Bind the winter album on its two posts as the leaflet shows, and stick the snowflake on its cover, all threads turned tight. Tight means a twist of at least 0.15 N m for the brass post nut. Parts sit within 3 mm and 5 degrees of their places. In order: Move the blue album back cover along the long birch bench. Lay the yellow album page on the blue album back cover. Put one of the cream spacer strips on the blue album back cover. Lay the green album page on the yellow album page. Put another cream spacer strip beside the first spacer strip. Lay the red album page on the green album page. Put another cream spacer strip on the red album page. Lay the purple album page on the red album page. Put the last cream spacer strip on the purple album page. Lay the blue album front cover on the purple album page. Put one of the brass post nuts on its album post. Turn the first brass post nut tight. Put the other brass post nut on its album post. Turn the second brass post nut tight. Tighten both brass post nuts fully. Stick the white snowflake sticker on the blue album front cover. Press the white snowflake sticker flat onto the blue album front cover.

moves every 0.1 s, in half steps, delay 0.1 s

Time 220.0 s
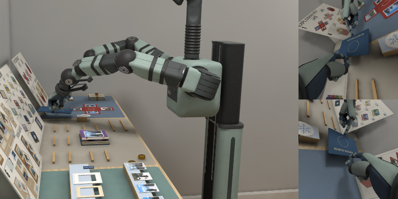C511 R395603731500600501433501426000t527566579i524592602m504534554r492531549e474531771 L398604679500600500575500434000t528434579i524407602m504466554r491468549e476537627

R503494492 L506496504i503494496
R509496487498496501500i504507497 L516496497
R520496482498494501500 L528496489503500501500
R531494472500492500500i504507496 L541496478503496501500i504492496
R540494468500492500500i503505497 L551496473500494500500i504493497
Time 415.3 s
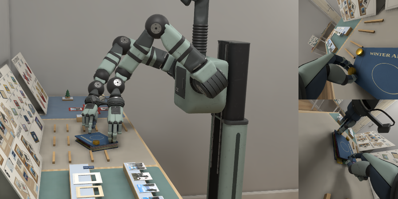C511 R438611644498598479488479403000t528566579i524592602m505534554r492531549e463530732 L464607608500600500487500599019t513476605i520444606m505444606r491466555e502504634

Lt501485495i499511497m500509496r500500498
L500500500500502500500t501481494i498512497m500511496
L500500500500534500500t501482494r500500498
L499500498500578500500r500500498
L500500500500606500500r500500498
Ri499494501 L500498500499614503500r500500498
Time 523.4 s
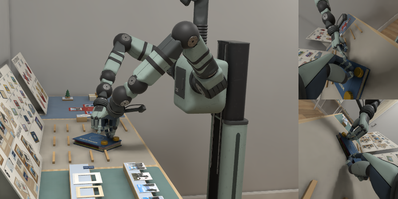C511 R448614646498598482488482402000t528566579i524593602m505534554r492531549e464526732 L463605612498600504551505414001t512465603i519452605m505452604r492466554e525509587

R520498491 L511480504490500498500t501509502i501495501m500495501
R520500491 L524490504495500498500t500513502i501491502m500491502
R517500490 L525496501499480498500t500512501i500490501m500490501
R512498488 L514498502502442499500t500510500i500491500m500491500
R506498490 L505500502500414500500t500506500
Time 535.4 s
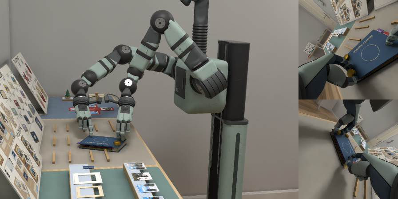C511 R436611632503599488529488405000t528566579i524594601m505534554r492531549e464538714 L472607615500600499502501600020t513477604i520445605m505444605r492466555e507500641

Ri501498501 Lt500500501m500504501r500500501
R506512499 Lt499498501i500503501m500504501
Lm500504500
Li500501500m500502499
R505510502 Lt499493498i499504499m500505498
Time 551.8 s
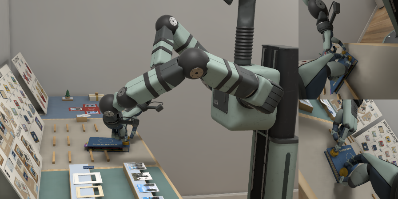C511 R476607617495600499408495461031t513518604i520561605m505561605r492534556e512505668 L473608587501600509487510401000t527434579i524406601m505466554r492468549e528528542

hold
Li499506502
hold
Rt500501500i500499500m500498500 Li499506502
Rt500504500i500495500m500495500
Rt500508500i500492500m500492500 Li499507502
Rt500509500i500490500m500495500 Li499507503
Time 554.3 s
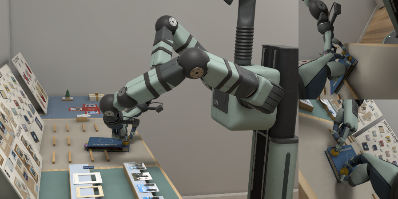C511 R476607617495600499408495461019t512522604i520554605m505553605r492535547e512505668 L473607588501600510487510401000t527434579i524407601m505466554r492468549e528528542

hold
Rt502518495i499493498m500493497r500501500
Rt503526491i498489496m500489495 Li499509503
Rt503527490i498488496
Rt503527490i498488496m500488495
Rr500500499
hold
Rt504527489
R500500500498508501500 Li499509503
R500500500498520501500
R499500498500522500500
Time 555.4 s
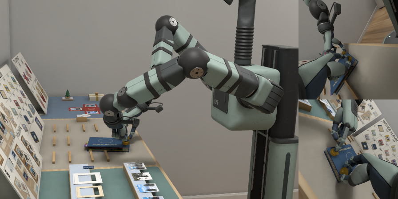C511 R476607617495600498406495467017t512523604i521553605m506553605r492536547e512505666 L473607588501600510487510401000t527434579i524408602m505466554r492468549e528528542

Li499509503
hold
hold
R498500501498514501500t507528489i497488496m498487494 Li500509503
R500500500498526501500
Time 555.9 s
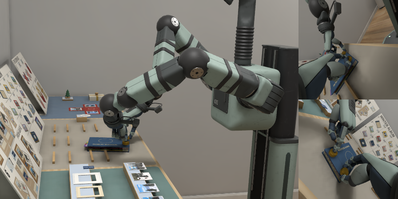C511 R476607617495600499403495477017t510523604i521552605m505552605r492536547e513505662 L473607588501600510487510401000t527434579i524408602m505466554r492468549e528528542

R500500500500522500500
Rt508529488i497487495 L502510499
hold
hold
R499500498500514500500t510530487i497486494m500488494 L502512499
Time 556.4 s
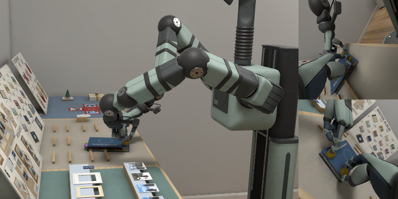C511 R476607617495600499401495484016t510524604i521552605m504552605r492536547e514505659 L473607588501600509488510401000t527434579i525408602m505466554r492468549e528528542

R499500498500524500500t510531486
R499498498501520502500m500488494 Li499508503
Rt511531486 L502510499
R499498498498502501500
L503510501i499508503
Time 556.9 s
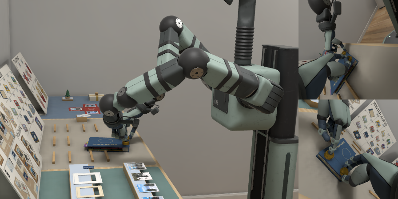C511 R476607617495600501400495495015t509524604i521552605m504551605r492536547e515505654 L472607588501600510488510401000t527434579i525408602m505466554r492468549e528528542

R499500498498502501500 Li499507502
R499500498500514500500t513531486i496485494 Li499507502
R499498498500524500500 Li499507502
R499498498500520500500
hold
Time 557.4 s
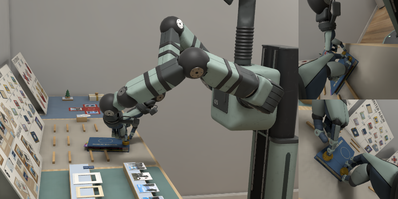C511 R476607617495600501400495506016t509524604i520552605m504552605r492536547e516506651 L473607588501600509487510401000t527434579i524408602m505466554r492468549e528528542

Rt514531486 Li499507502
Li499507502
R500500500498504501500
R500500500498514501500
R500500500500524500500
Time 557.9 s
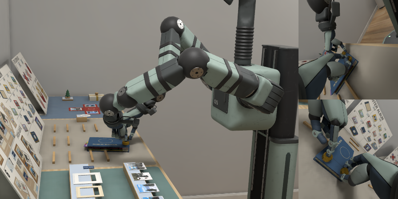C511 R476607617495600501401495511016t513523604i520552605m504552605r492536547e517506650 L473607588501600509487509401000t527434579i524408602m505466554r492468549e528528542

R500500500500520500500
Rt508532485m500487494
Li499507502
hold
R498500501501504502500
R498500501501516502500t507532485m500486493
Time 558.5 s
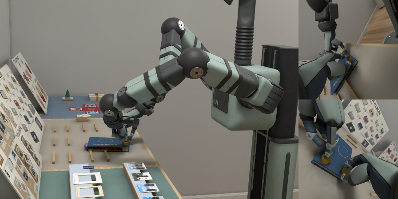C511 R476607617495600501402495519016t514524604i520552605m504552605r492536547e517507647 L473607588501600509487509401000t527434579i524408602m505466554r492468549e528528542

R498500501498524501500
R498500501498520501500 Li499506502
R498500501500510500500
hold
hold
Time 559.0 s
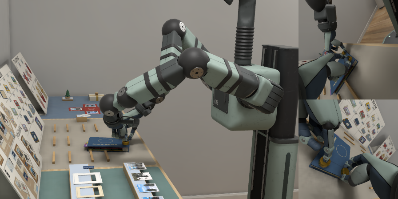C511 R476607617495600502405495530016t511524604i520552605m503553605r492536547e518508645 L473607587501600509487509401000t527434579i524408602m505466554r492468549e528528542

Rt508525490i498489496m501489495
Rt503509498i499496499m501496499
Rt500499500i500501500m499500500
Rm499500500 Li500507502
R501500502t501500500i500501500m499501500
Ri500501500m500501500
Rt501499500i500503500m500503500
Rt502495500i500508500m501507500r500499502
Rt503495500r500499504 Li499507503
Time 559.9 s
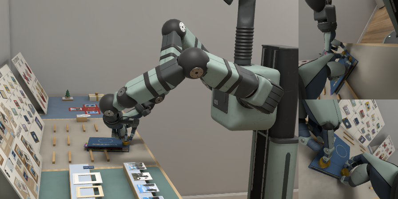C511 R476607617495600502405495531023t510520605i520555605m503556605r492536547e518508645 L473607588501600509487509401000t527434579i524408602m505466554r492468549e528528542

Rt502497500m502504500r500500505
Rt501500500r500499505
Rr500499504 L503512501
R501498502t500501500r500499504 L503510501
R501488502 L503506501
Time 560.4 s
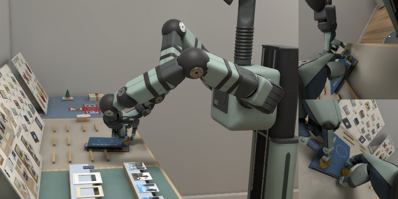C511 R476607617495600502405495531032t513517605i520561605m505561605r492534554e518508645 L473607587501600510487510401000t527434579i524407602m505466554r492468549e528528542

R501476502 L503496501
R501462502497500495500 L503476501
R502458504496500491500 L503460501
R502470504497500493500 L504466503i500499499
R502488504 Li501495498
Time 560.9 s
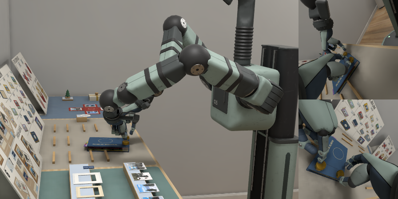C511 R476600617499600500405499531031t513517605i520561605m505561605r492534556e520503650 L473602587501600508488508401000t527434579i523414604m505466554r492468549e529524543

Li501494498
L500500500
hold
hold
hold
R504500503
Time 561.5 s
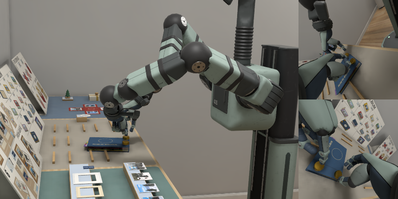C511 R476599617500600500405500531031t513517605i520561605m505561605r492534556e520503650 L473601587501600508488508401000t527434579i524408602m505466554r492468549e529524543

hold
hold
Re491506504
hold
Rt504502500i500503501m500501500
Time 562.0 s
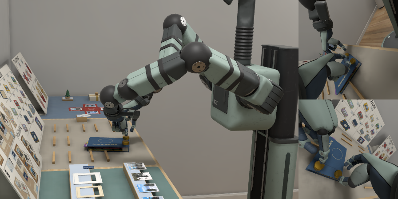C511 R476599617500600500405500531031t513517605i520561605m505561605r492534556e519503651 L473601587501600508488508401000t527434579i524408602m505466554r492468549e529524543

Rt524514498i501517500m500510502r500499505
Rt541531488i502539492m500529502r499505526
Rt539546473i501547483m499554490r496539544
Rt517553463i500537480m498554480r494583524
Rt494544467i500521484m499537478r495577503
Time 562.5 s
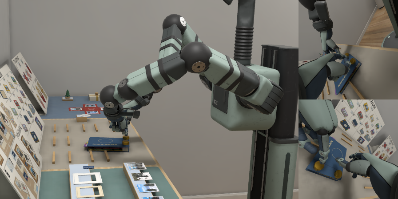C511 R476599617500600500405500531037t560561581i522610592m504613600r488571602e519503651 L473601587501600508488508401000t527434579i524408602m505466554r492468549e529524543

Rt488526480i500510490m499516486
Rt491510493i501504497m500504496
Rt496498504i501496505m500480514r500495503
Rt495490512i502486512m500432516r503455514
Rt488485515i502480515m501410483r505421492
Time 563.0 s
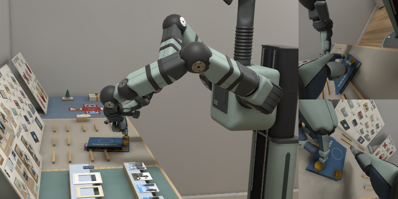C511 R476599617500600500405500531012t547583568i523613589m504601603r486602596e519503651 L473601587501600508488508401000t527434579i524408602m505466554r492468549e529524543

Rt481484512i502484511m501432452r505428459
Rt484489506i501490506m501472453r502461452
Rt490496500i500491504
Rt497497500i499494502m500500493
Rt500497501r500501495
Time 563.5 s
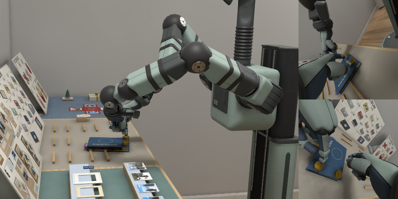C511 R476599617500600500405500531000t527568578i525593601m505534555r491531553e519503651 L473601587501600508488508401000t527434579i524408602m505466554r492468549e529524543

Rt500497501r500501496 Lt500501502
Lt499513513i499500500m500501510r500500501
Lt495540526i497502501m500493532r500500502
Lt490563523i496502502m500465548r500499504
Lt488561511i497502502m502446539r500499504
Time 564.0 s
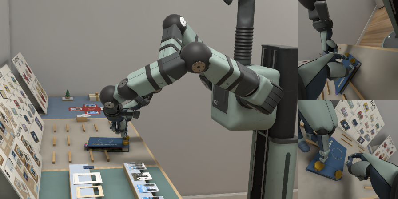C511 R476599617500600500405500531000t527565579i524592602m505533554r491532549e519503651 L473601587501600508488508401021t523468604i522409603m504460587r492468551e529524543

Lt489542499m503452518r500499504
Lm499474502r500499503
Lm499490499r500499502
Lt499503499m499496500
hold
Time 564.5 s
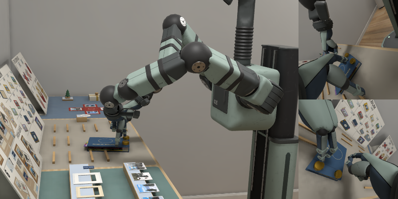C511 R476599617500600500405500531000t527565579i524592602m505533554r491532549e519503651 L473601587501600508488508401080t513510603i520412605m505411605r492467556e529524543

R502498504 Lt500495501i500501500m500502500
R501498521 L502498504494500501500t500490502i500505501m500506500
R498498543500498500500 L502498504486496502500t500488501i500507500m500509500
R499498540500468500500 L503498505487462500500t500488500i500508499m500510500
R499500521500430500500 L503498505495420498500t500489500i500507499m500511500
R503500505500408500500 L504496503500394500500t500489500i500507499m500511500
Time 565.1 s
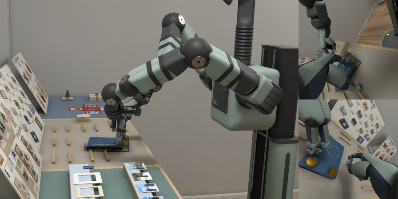C511 R475599623500600500401500516000t527565579i524592602m505533554r491532549e517500662 L472602588500600500506500400061t513496604i520423605m505421605r492466556e533517543

R503498501500404500500 L503496501500388500500t500492500i500508500m500511500
R501498502500402500500 L501498502500386500500t500493500i500510500m500511500e529468495
R500500504500402500500 L499500503500386500500i500511500m500505500
R499500503500402500500e477548609 L499498503500386500500t500497500i500505500m500505500
R501498502500402500500 L501498502501388502500t500497500i500504500m500503500
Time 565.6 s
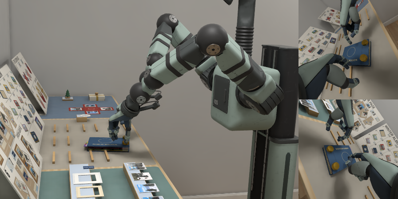C511 R476599623500600500424500435000t527565579i524592602m505533554r491532549e512506693 L473602588501600500588499453037t513485605i520436605m505436605r492466556e540508545

R501498502500402500500 L503498505501420502500t500497500i500501500r500500499
R502498499500404500500 L503498512501460502500t500501500r500499500
R500500500500430500500 L507498519500478500500t500500499r500499500
R497502504498462501500 L512498525500480500500t500495499i500503499m500503499r500500499
R494502510496480502500 L515496532500476500500t500499500i500501500m500501500r500501500
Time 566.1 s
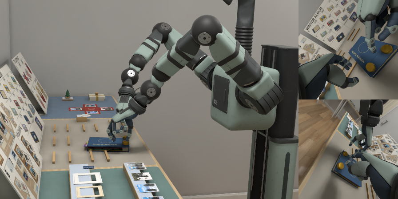C511 R475599624500600500489500401000t527565579i524592602m505533554r491532549e508513699 L473601590500600500600500504033t513483604i520438605m505438605r492466555e537504559

R492502515496480500500 L515496537500474500500t500496500i500502500m500502500r500500499
R488502517496476500500 L513496536500474500500t500502501i500499501m500499501r500500501
R486504518496476500500 L511498532500476500500m500499500
R487504515493476499500 L509498524500482500500
R489504514495476498500 L509498518500486500500
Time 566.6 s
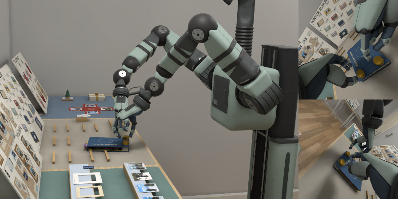C511 R472600628501600495509495401000t527565579i524592602m505533554r491532549e506517701 L476601600500600500597500525031t513482605i520438606m505439605r492466556e536503573

R491502513496480500500 L506498508
R495502509497486499500 L504498503
R499500503500492500500
hold
hold
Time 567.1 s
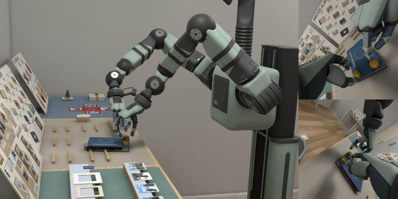C511 R470601630502600492523492403000t527565579i524592602m505533554r491532549e505519700 L477600601500600500595500530031t513483605i520438606m505439605r492466556e536503575

hold
hold
R502498499
R503498496 L503500496
R502498495
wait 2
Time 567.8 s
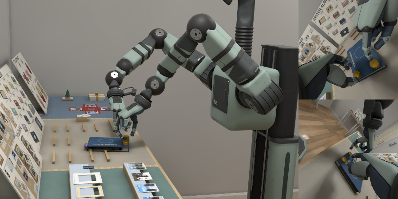C511 R470601630502600493523492403000t527565579i524592602m505533554r491532549e505519700 L477601601500600500596500530031t513483605i520438606m505439605r492466556e536503575

hold
R504508498 L501506497499500503500
R504518498498500501500 L501512497498500505500
R505522497 L501518497498500505500
R504520498 L501516497498500505500
R503512496 L503510496
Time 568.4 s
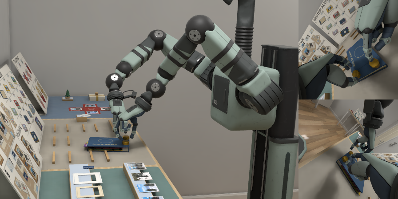C511 R470605629502600492523491403000t527565579i524592602m505533554r491532549e503521699 L477603601497600499595503530031t513483605i520438606m505439605r492466556e534505576

hold
R504498498
hold
hold
R502504499
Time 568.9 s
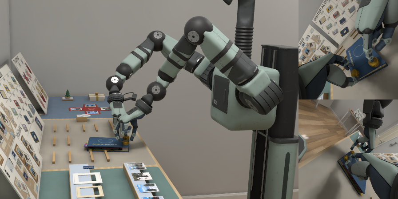C511 R470606629502600492523491403000t527565579i524592602m505533554r491532549e503521699 L477604601496600499595504530031t513483605i520438606m505439605r492466556e534505577

R502508499
R502512499
R502512499i500499501
R504512498
hold
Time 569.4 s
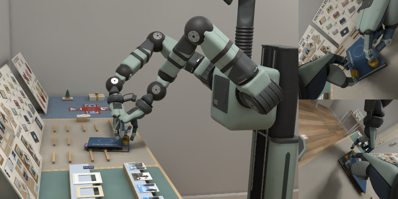C511 R470607629502600490523490403000t527565579i525595601m505533554r491532549e503522700 L477604601496600499595504530031t513483605i520438606m505439605r492466556e534506577

R504510498i499496502
hold
hold
L501504497501500502500
R504512498 L501510497
L501514497
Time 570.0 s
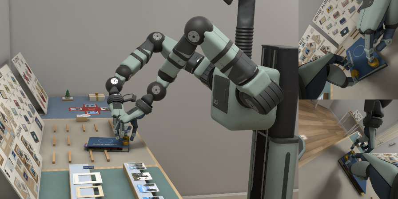C511 R470607629502599489523489403000t527565579i524594601m505533554r491532549e503523700 L477605600495600499595505530031t513483605i520438606m505439605r492466556e534506577

Ri499496502 L501512497
Ri499495502 L501508497
Ri499494502 L501504497
hold
L502500499
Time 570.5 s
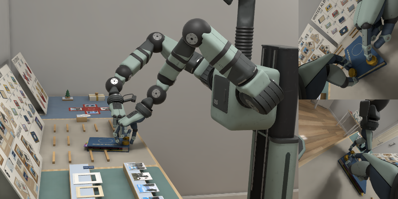C511 R470607629502599489523489403000t527565579i524594601m505533554r491532549e502523700 L477607600495600499595505530031t513483605i520438606m505439605r492466556e533507577

Ri499494502 L502500499
hold
Lt500497500i500503500m500501501
Ri499493502 Lt500494500i500507500m500505501
Lt500494500m500508500
Lt500494500i500507500
Lt500500499i500506499m500506499
Ri499493503 Lt500495499i500503499m500501499r500500499
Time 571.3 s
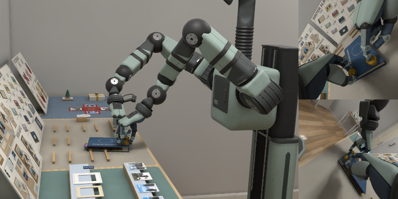C511 R470607629502599489523489403000t527565579i524593601m505533554r491532549e502523700 L477607600495600499595505530020t513478605i520446606m505446606r492466556e533507577

Ri499492503 Lt501490497i499503498m500503498r500500498
Lt501487497i499503498r500500497
Li499504499m500503499
Li499505499m500504499r500500498
Ri499491503 Lr500500498
Lr500500498
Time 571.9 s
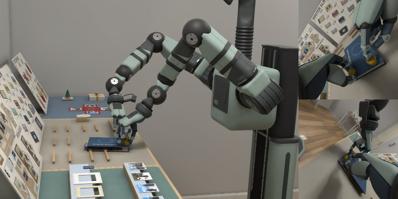C511 R470607629502599489523489403000t527565579i524593601m505533554r491532549e502523700 L477608600495600499595505530018t513477604i520446605m505446605r492466551e533508577

hold
Ri498491503 Lr500500498
hold
Ri498490503 L501500497500502500500t501487496i499506498m500505498r500499498
L501500497498514501500t502479493i499510497m499509496
L501498497498524501500t503475491i499513496m499511495r500499498
Ri499490504 L499498498501518502500t502475490
Lr500499499
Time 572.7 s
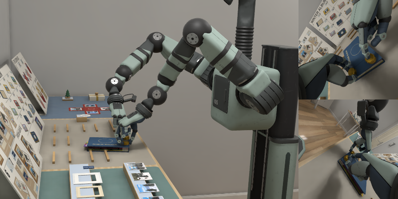C511 R470607629502599489523489403000t527565579i524593602m505533554r491532549e502523700 L477608600495600499598505519016t514476604i521447605m505448605r492465548e533507574

Lr500499499
Ri499492503
R503512501 L500498500500502500500t500474489i497513495m500511495
L500498500500514500500t501473489i497514495
Ri499491503 L499498498500524500500
